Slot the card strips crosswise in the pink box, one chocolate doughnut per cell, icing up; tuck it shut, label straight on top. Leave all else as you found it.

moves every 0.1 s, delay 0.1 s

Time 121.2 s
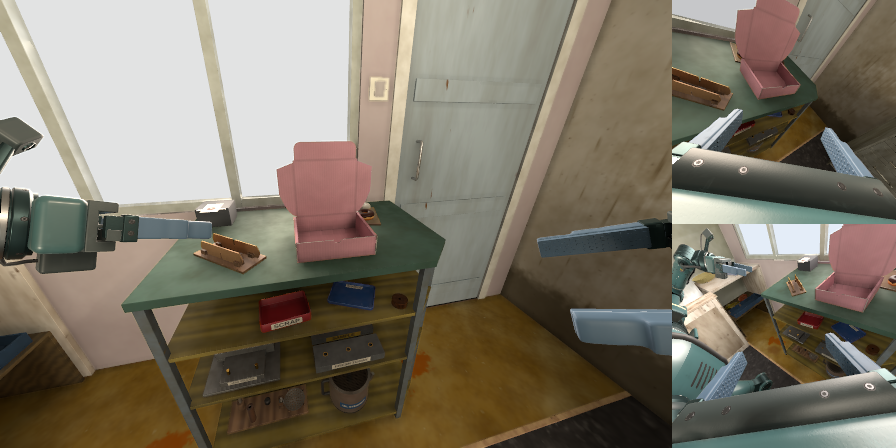C523 R550529292422543546551500586110e627572260 L450532322554539574584478450110e367542237 E501524

hold
R498503503500501499500 L502498502
R496508509499501498500 L506494504499500501500
R491518519497503495500 L512487509498499502500
R487527530496504492500 L519480515497499503500
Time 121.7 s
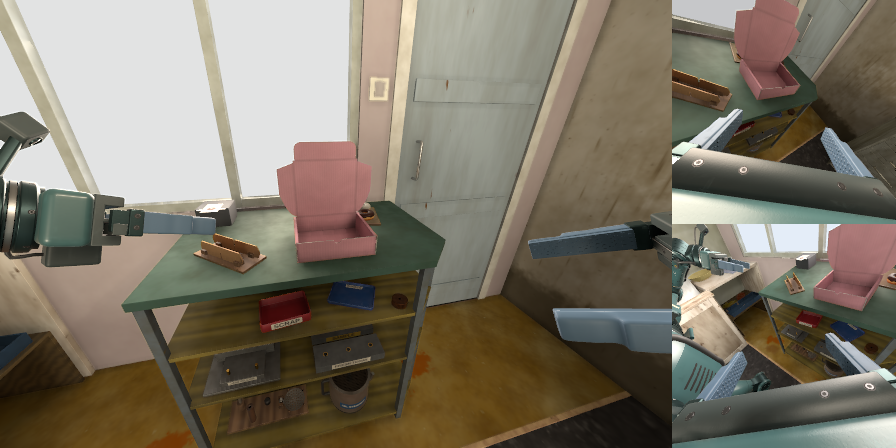C523 R548532296425547547553499585110e627571260 L452530323553541574584479451110e368545248 E501524

R483533537496505490500 L524474519496499503500
R482535539496506490500e497487517 L527472520495498504500
R482536539495507490500e489496529 L528471520495498505500
R482535539495507490500 L527472519496498505500
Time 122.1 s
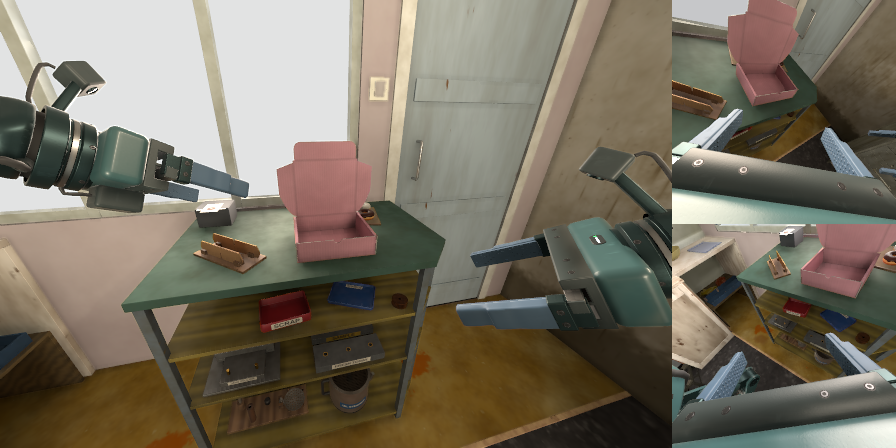C523 R542545310435558549558497581110e628567263 L461520330550548572586480453110e377545272 E501524

R482535539495506489500 L521478515497499503500
R482534538496506489500 L514485510498499502500
R485528532497505491500 L507492506
R490520523498504494500 L503497502
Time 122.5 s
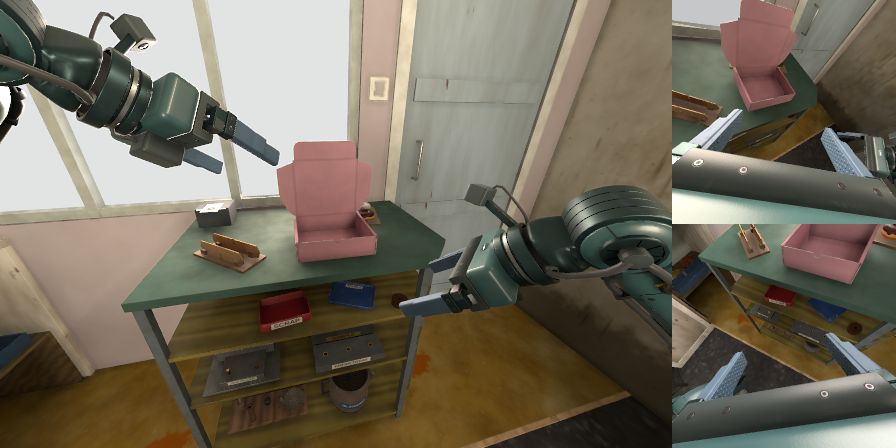C524 R534560327450571549565493576110e616569280 L469511336546553571588482456110e391535288 E501524

R495511512498503497500
R497505505
R499501501500500500500
hold
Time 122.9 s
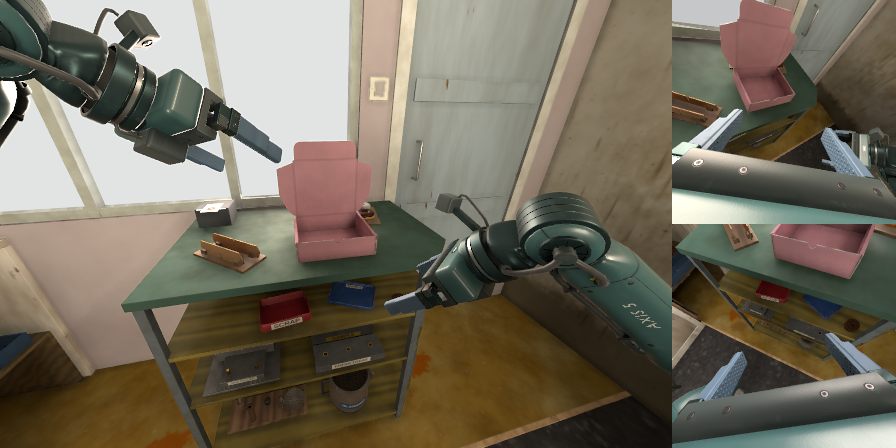C523 R533563330453573549567493574110e614569283 L469511336546553571588482456110e391535288 E501524

hold
R500498500 L500498500
R500493500e499493500 L500493500e499491499
R500485500e499486500 L501486500e499484499
R500479500e500479500 L500480500e499478499
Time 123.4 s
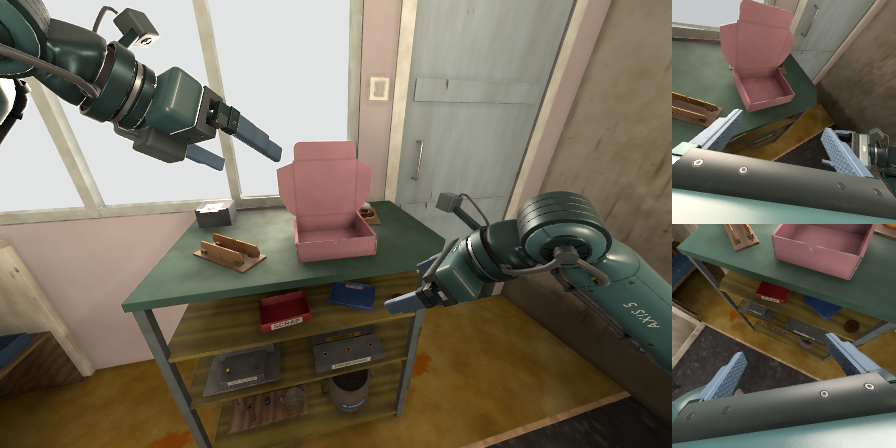C524 R533563330453573549566493574110e614568283 L469511336546553571588482456110e390534288 E501524

R500475500e499476502 L500475500e501476501
R500473500e499475503 L500473500e502475501
R500475500e499477502 L500475499e502477501
R500479500e500479501 L500478500e500479500
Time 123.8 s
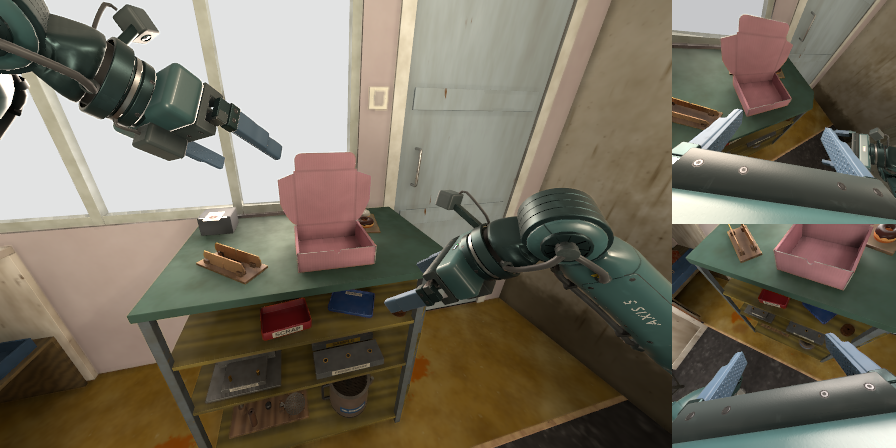C523 R533561330453573549566493574110e613569284 L469510336547553571588482456110e391534288 E501524

R500481500e500481500 L500480500e500480500
R500482500e500481499 L500482500e500481500
R500480500e500480500 L500480500e500480500
R500481500e500480500 L500480500e500480500
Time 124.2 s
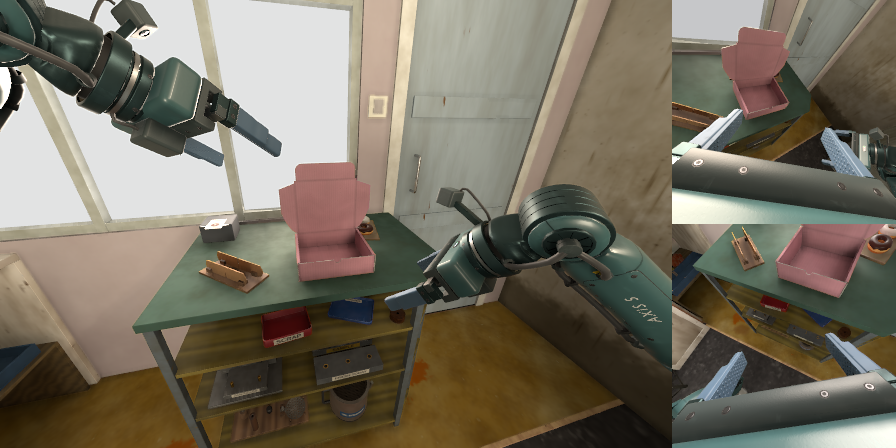C523 R533561330453573549566493574110e613567284 L469510336546553571588482456110e391533288 E501524

R500482500e500482499 L500482500e499481500
R500481500e500480499 L500481500e499480500
R500478500e500478500 L500478500e500478500
R500478500e500478500 L500478500e500478500
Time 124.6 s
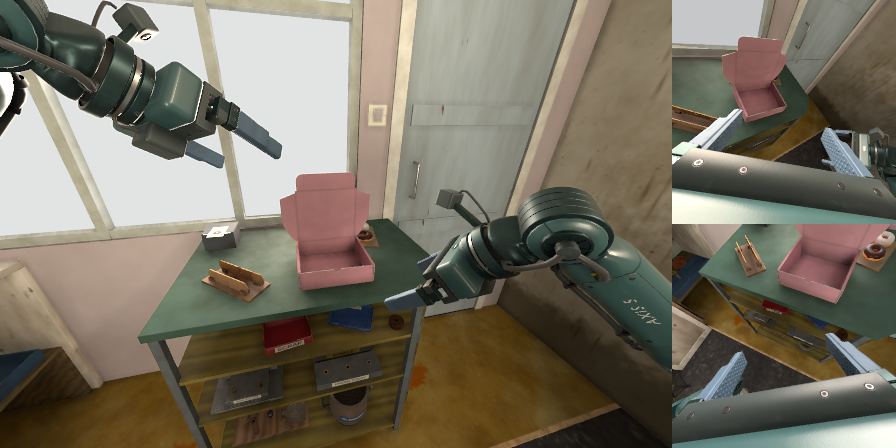C523 R533561330453573549566493575110e613568284 L469510336547553571588482456110e391533288 E501524

R500482500e501480498 L500483500e499481499
R500489500e501485497 L500489500e497486498
hold
hold
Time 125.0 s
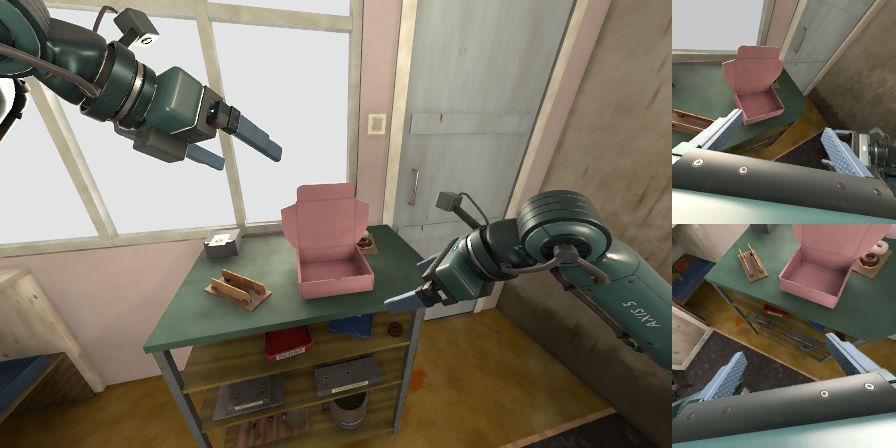C523 R533563330453573549566493574110e614570283 L469511336547553571588482456110e390535288 E501524

hold
hold
hold
B501500502
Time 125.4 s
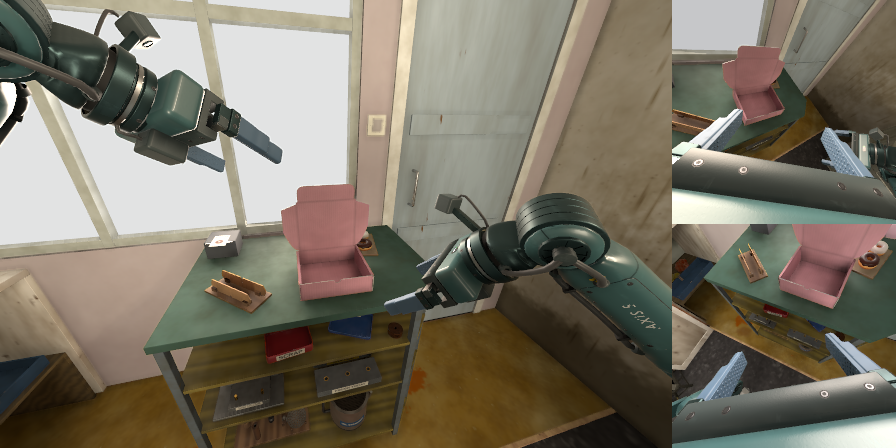C523 R533563330453573549566493574110e614570283 L469511336546553571588482456110e390535288 E501524

B509498510
B521496525
B535495541
B547494555
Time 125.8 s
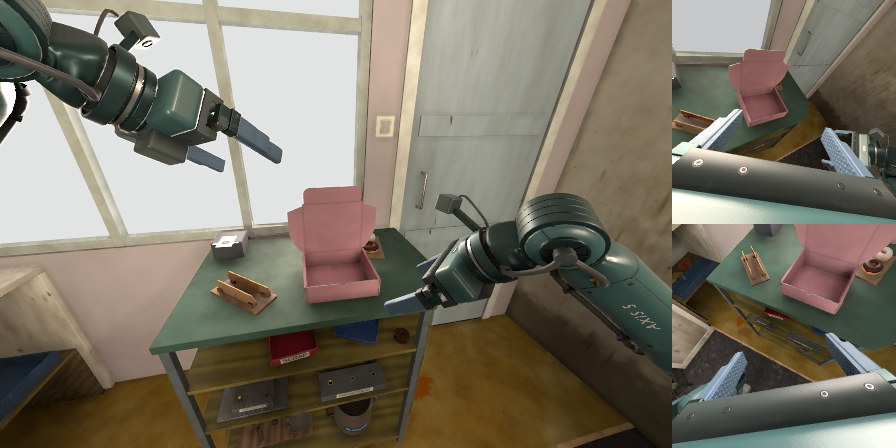C523 R533563330453573549566493574110e613570283 L469511336546553571588482456110e390535288 E501524

B556493565
B560493571
B562493573
B561493572
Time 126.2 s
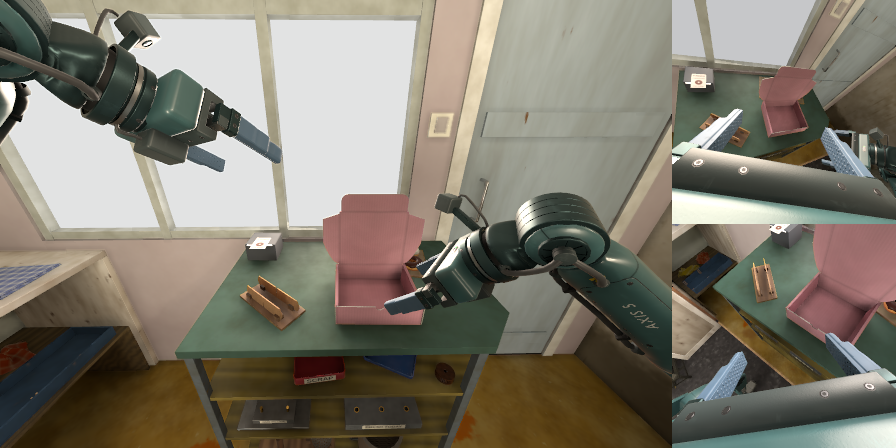C523 R533563330453573549566493574110e614570277 L469511336546553571588482456110e391535288 E501524

B557493568
B549494558
B538495546
B525496531
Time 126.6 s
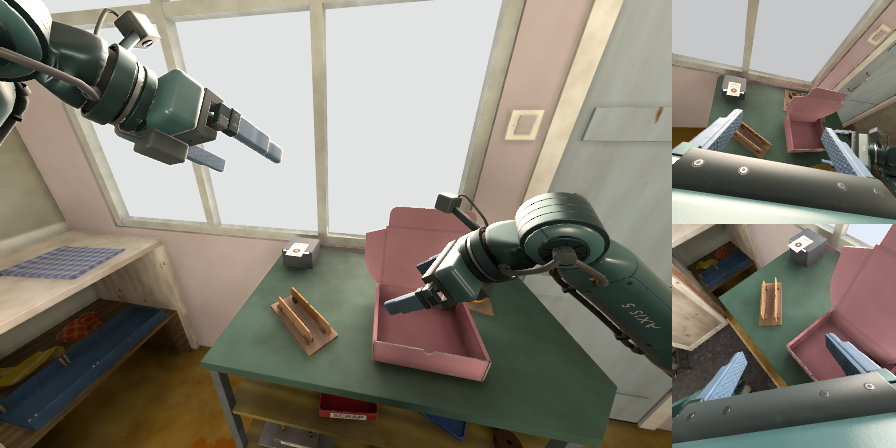C524 R533563330453573549566493575110e614569279 L469511336547553571588482456110e391535287 E501524

B512498515
hold
hold
hold
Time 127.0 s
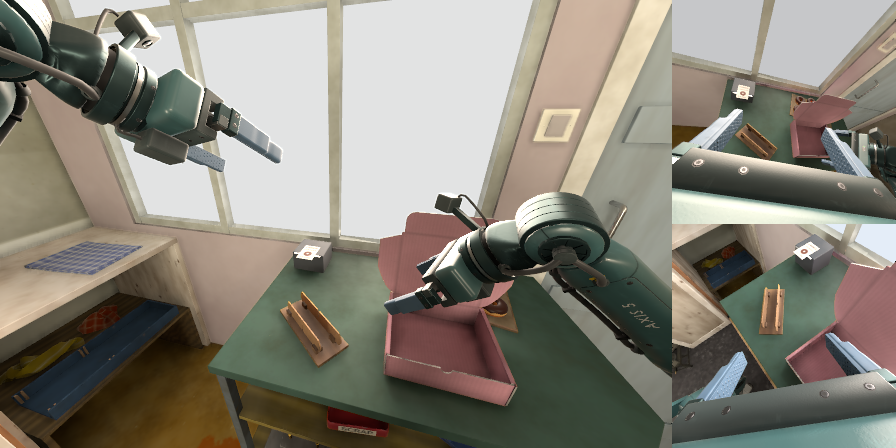C523 R533563330453573549566493575110e614570283 L469511336547553571588482456110e390535288 E501524

hold
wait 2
E499501
E491514
E474540
